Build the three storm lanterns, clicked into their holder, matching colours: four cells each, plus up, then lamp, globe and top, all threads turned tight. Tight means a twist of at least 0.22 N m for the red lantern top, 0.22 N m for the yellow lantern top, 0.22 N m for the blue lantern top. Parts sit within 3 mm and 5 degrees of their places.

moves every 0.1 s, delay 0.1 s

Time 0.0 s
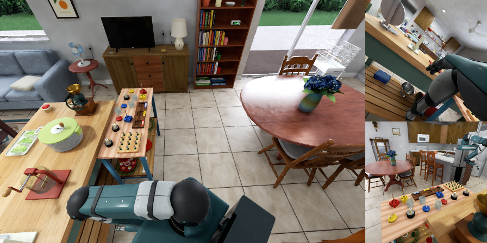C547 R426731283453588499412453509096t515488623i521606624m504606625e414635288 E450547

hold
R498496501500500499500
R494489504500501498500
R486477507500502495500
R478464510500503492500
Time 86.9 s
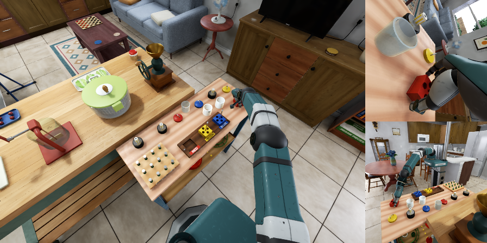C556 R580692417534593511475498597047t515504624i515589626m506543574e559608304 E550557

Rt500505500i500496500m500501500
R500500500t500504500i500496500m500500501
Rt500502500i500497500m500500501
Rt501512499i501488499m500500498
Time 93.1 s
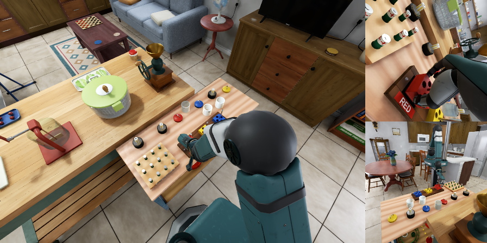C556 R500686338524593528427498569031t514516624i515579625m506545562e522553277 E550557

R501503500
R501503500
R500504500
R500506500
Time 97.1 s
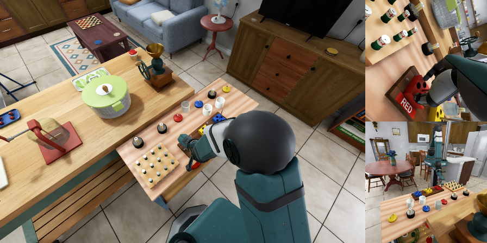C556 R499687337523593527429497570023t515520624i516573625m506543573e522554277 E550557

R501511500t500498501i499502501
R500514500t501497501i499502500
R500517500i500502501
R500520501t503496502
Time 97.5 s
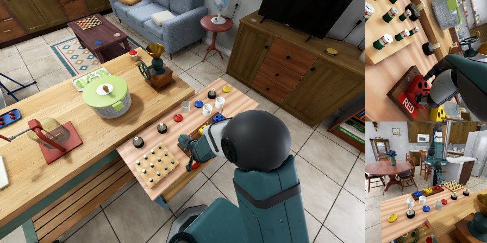C556 R500688338523593528429496570023t512521623i514575625m506544574e521555280 E550557

R500520501t504495502
Rt505495502
Rt505494502
Rt506493502
Rt506492503
R499517501i501501500
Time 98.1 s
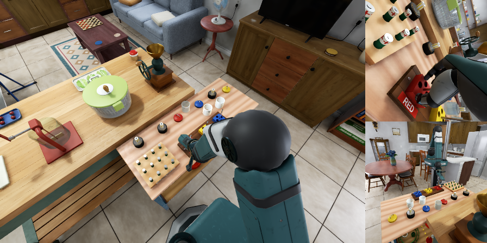C556 R500688339523593528429497570023t513522623i515575625m506544574e521555280 E550557

R499514501t507491503
R499509501i501500500
R498503500t506489502
R498500499
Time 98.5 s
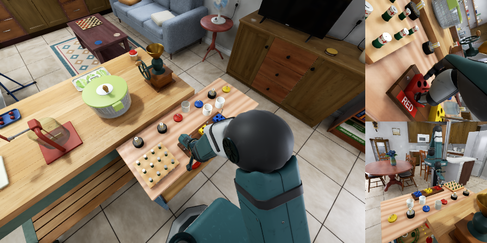C556 R500687338523593527429498570023t516522625i516576625m506544574e522554279 E550557

R498499498t504484500i500504500
R497498498t500487499i499510500
R497499499t496495499
Rt495501499
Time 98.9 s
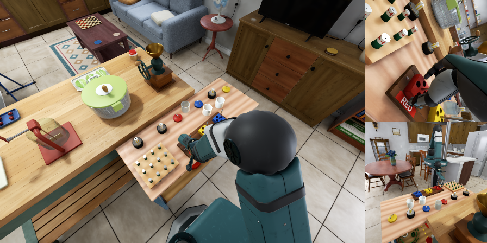C556 R500686337523594527429497570041t520506626i516580626m506544574e522554277 E550557

hold
Rt498503499
hold
hold
R501501500
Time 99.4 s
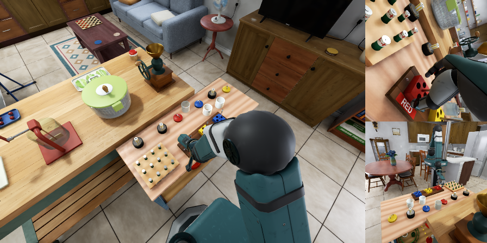C556 R499686337523594527429497570041t515509624i515585625m506544574e521554277 E550557

R501504500
R501508500
R500510500
R500509500
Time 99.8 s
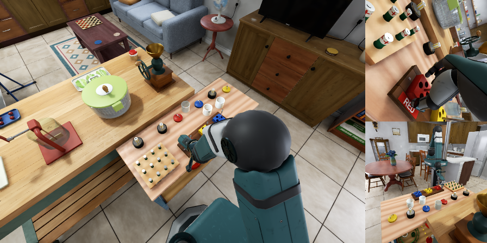C556 R500689337523594527429497570041t515509624i515585625m506544574e521555279 E550557

R500505500
hold
hold
Rt500505500i500495500
hold
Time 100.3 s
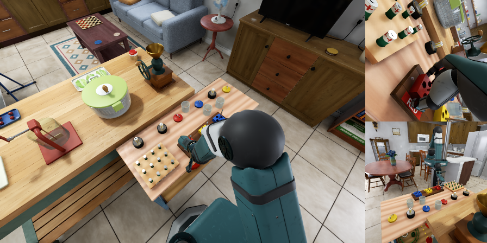C556 R500691337523594527429497570041t515509624i515585625m506544574e521557280 E550557

Rt500505500i500495500
Rt500504500i500499500
Rt501507500i501492500
Rt502525496i503474495m500500497
Rt504540488i505459487
Rt504545485i505456484m500500497
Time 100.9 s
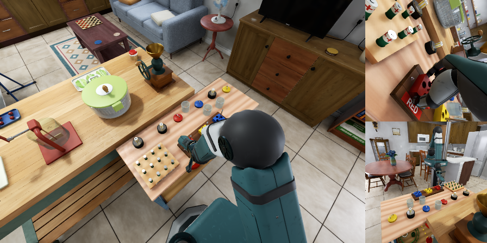C556 R500691337523594527429497570032t515515624i516579626m506544573e521557280 E550557

Rt504546483i504454482m500500497
Rm500500497
Rm500500497
Rm500500497
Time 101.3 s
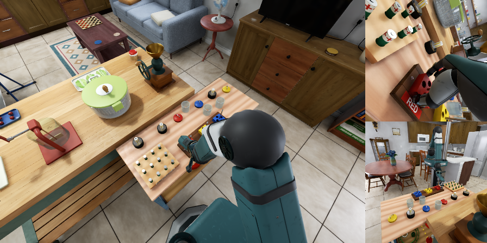C556 R500691337523594527429497570031t516516624i517580626m506544568e521557280 E550557

hold
Rm500500497
hold
Rm500500497
R498501499
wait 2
R498499499
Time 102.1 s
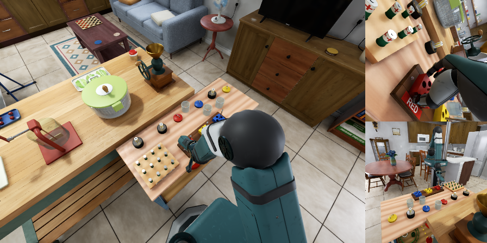C556 R500691337523594527429497570031t515516624i516580625m506544563e521557280 E550557

R499498499
hold
R498498499
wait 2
R498500499t502524495i501475495m500501500
R499501499t500501500i500499500m500500501
Rt500498500i500502500m500499500
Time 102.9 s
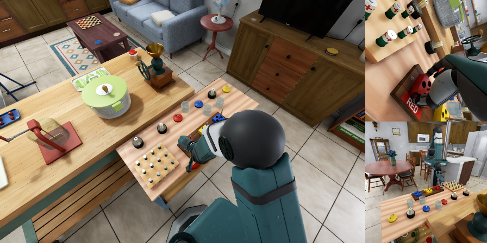C556 R500691337523594527429497570032t515515624i516579625m506544563e521557280 E550557

Rt500497500i501504500m500499500
Rt501489499i501509500m500500502
R499499500i500509500m500500506
R499493500t500495500i499503500m500500508
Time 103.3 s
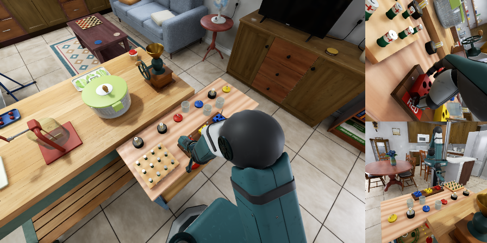C556 R499691337523594527429497570039t515510624i517585626m506544564e520557280 E550557

R500486500t500501501i499497500
R500480499t499503501m500500505
R500475500
R500473500t500502500
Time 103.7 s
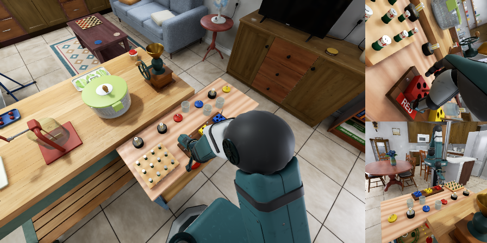C556 R499685337522594527429497570044t515506625i516587626m506543572e522553277 E550557

R500473500499501500500t500504500i499495500
R496477498497504503500t500510500i499489500
R492482497494507506500t500510500i500489500
R486489496491512510500t500510500i500488500
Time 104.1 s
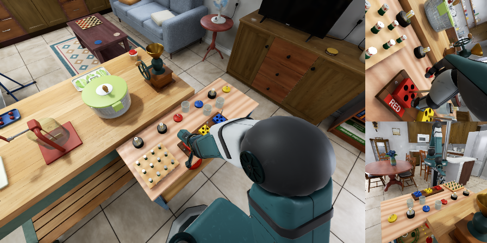C556 R498674337521594525430497572036t515511625i515581626m506543574e525545269 E550557

R482495495490516513500t500509500i500489500
R481500493490518515500t500509500i500494500
R481502492491518515500t500503499i500494499
R481502492492518516500t502517495i503480494m500500498
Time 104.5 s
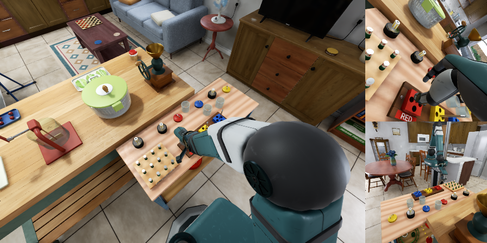C556 R491672334507599508448497586018t515523625i515568626m506543574e524544266 E550557

R481502492494518516500t500506499i501493499m500501500
R481503491495518517500t501518495i502485494m500500498
R481503490495517518500t499495502i498510503m500500502
R481504490497517518500
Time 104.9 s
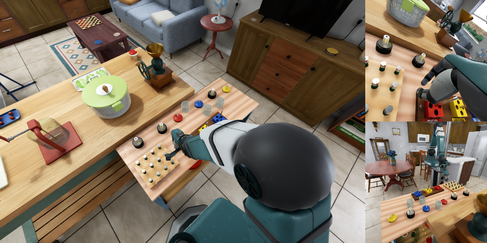C556 R482673330483599499474497597000t516535622i517555623m506544573e521545266 E550557

R482507491498516519500t499490503
R484513491499514518500
R486519492500511516500i500502500
R492524495500507511500
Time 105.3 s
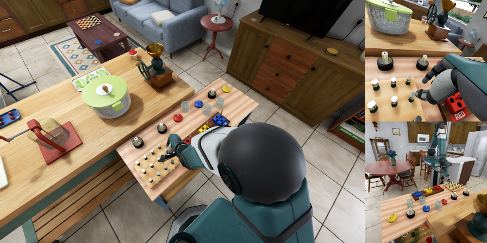C556 R473676326457590502498497600011t515528624i515565626m506544575e516549269 E550557

R497525498500503505500
R499521499
R499515499
R500508499
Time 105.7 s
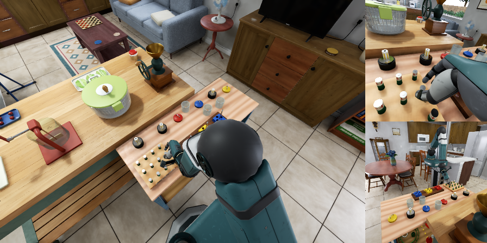C556 R471686325448585505505498600012t515528624i515566625m506544575e510557275 E550557

hold
hold
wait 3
R501499500
hold
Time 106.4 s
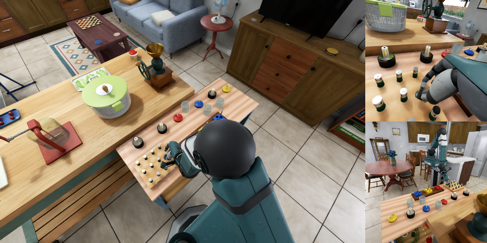C556 R471688325448585505505498600012t515528624i515566625m506544575e510559277 E550557

hold
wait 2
R501500500t500506500i500495500
hold
R501500500500501501500t500505500i500495500
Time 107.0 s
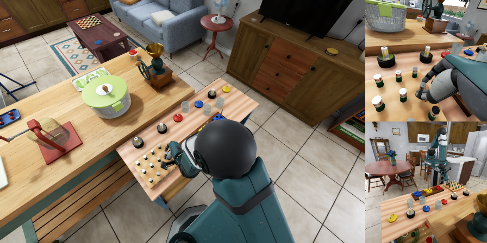C556 R471687325448585505505498600008t515530625i515563626m506544575e510559277 E550557

Rt500505500i501494500
R500500500500500500500t500505500
Rt500502499i500498499
Rt501505498i501494498m500500498
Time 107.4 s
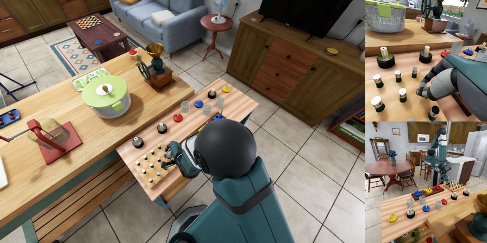C556 R471687325448585505506498600003t515534625i516560626m506544575e510559277 E550557

Rt501509496i502490496m500500497
R500498500t501510497m500500497
R500493500t501511497i502490497m500500497
R501487500i501490497m500500497
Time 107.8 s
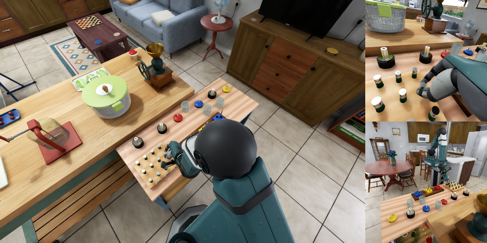C556 R471687325448585505506498600002t515534624i517558625m506544572e510559277 E550557

R503479501m500500497
R506472503500501500500t501510497m500500497
R515469509500504500500
R525469516500507500500m500500497
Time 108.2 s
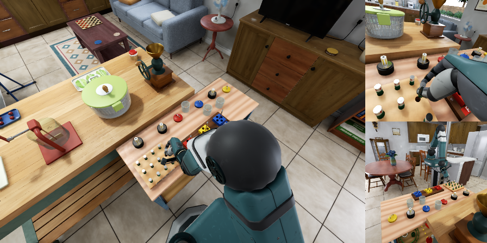C556 R475675327448585507509497600001t515535624i516559625m507544568e516550270 E550557

R534472521500509500500
R540477524500510500500m500500497
R541485525500510500500
R538494524500510500500m500501498
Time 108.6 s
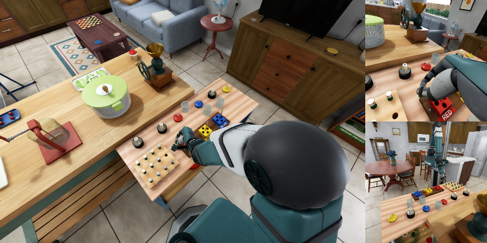C556 R488666336449585513521498598002t515535624i516559625m507544565e524544266 E550557

R530505518500507500500
R521514512500505500500
R512517507
R505515503
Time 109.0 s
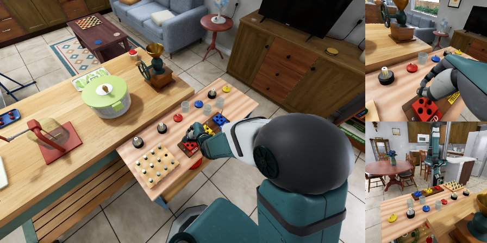C556 R499670343451585518531498595002t515535624i516559625m507545564e529547272 E550557

R503509501
hold
R501499500500500500500
hold
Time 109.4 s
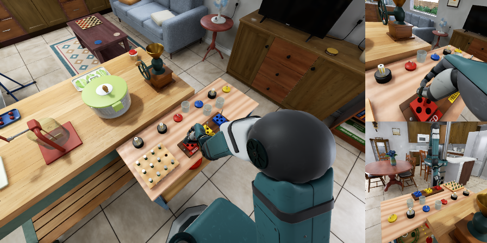C556 R500672343451585518531498595002t515535624i516559625m507545564e529548274 E550557

R500501500
R500505499501500500500
R501509499
R501512499
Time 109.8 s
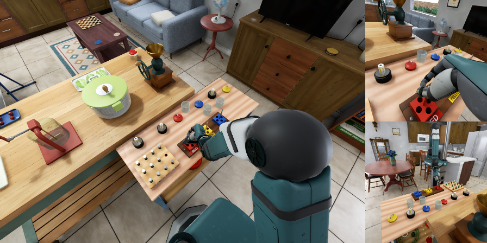C556 R500674343451585519531497595002t515535624i516559625m507545564e528549274 E550557

R500512499
R500509499
R500505500
R501504500
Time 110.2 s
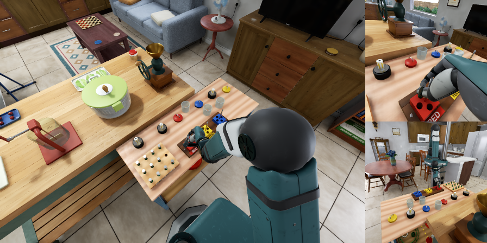C556 R500678343451585519531497595002t515535624i516559625m507545564e527552278 E550557

R501505500
hold
R500501500
hold
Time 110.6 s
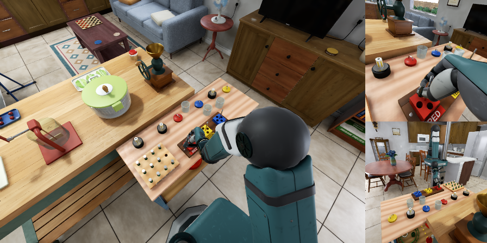C556 R500680343451585519531497595002t515535624i516559625m507545564e527554279 E550557

hold
R500502500
R500506500
R500509500
R500510500
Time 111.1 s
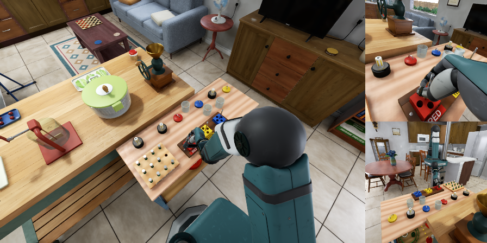C556 R500681343451585519531497595002t515535624i516559625m507545564e527555280 E550557

R501509500
R501507500t501507498i501492498m500500499
R500504500t500503499i500497499
R500502500t500499500i500501500m500500501
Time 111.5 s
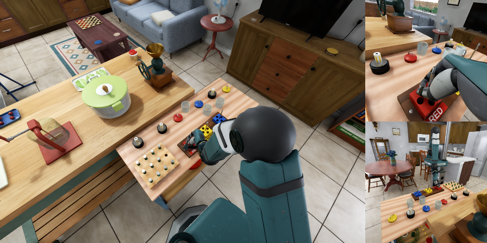C556 R500685343451585519531497595002t515535624i516559626m507545563e526558283 E550557

Rt500497500i500503500m500500501
R500499500t500496500i500504500
R500493500
R500485499m500499503
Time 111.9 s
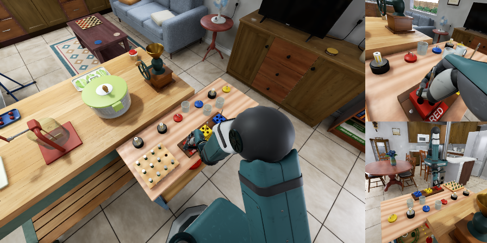C556 R500685343451585519531497595008t515531624i516562626m507545564e526558283 E550557

R500474499m500499505
R500467499m500501504
R499465499500499499500m500501504
R497469497500497498500m499501503
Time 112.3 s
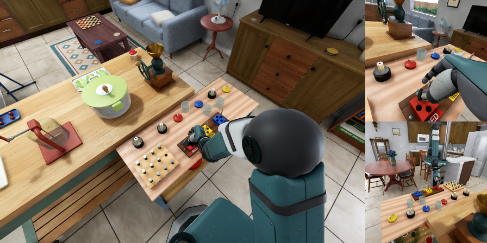C556 R500673343451585519531497595009t515530624i516564626m507545568e528550276 E550557

R492480491498492494500
R486491486497487489500t500498500i500502500m500500502
R482499483497483487500
R480503480498481486500
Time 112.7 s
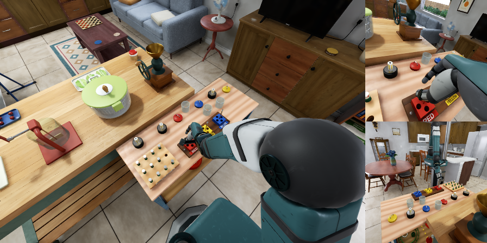C556 R496666338459591510517496599011t515529624i516565626m506545571e529543266 E550557

R478505478499479485500m500499501
R478505478500478486500
R478504478501478487500m500499501
R479505477502478488500m500499501
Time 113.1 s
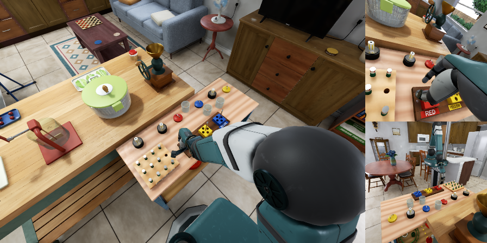C556 R488668329479598500484497599012t515528624i516566626m506544573e525541263 E550557

R479505477503478488500
R479505477504477489500m500500501
R479505476505477490500
R479506475506477490500
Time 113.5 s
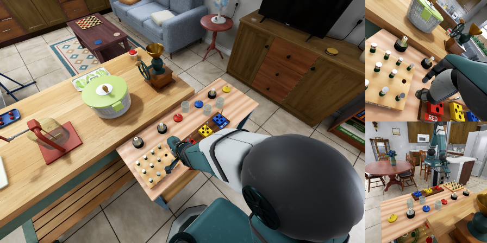C556 R481671319497600502451497587011t515528624i516566626m507544574e521541260 E550557

R480506476507478491500
R481507477507479492500
R484513480506482494500
R488519485505487496500
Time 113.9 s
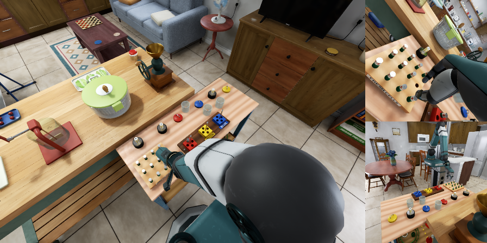C556 R473674310508599513425497567012t515528624i516566626m507544574e516542258 E550557

R493524492502494498500
R497525497
R499522499500500500500
R500516500
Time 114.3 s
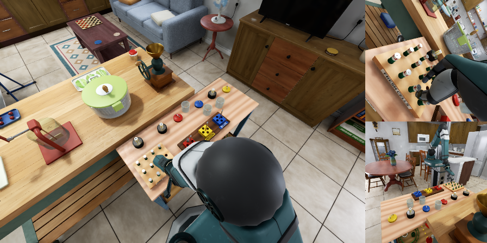C556 R471684307510598517420498560012t515528624i516566626m507544574e509548262 E550557

R500508500
hold
R500500499
hold
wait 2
